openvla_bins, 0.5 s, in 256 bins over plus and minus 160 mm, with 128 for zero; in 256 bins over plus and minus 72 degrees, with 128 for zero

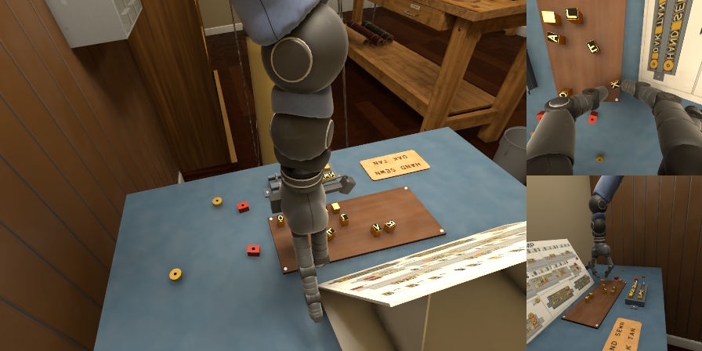R 74 134 535, 10 73 68, 18 66 -73, 73, tips 0 -22 176, 15 21 178, -15 125 156. Base. Camera 528, -10 -73 -68

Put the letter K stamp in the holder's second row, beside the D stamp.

128 132 131 128 128 128 122 128 128 128 128 128 128 128 128 128 128 128 128
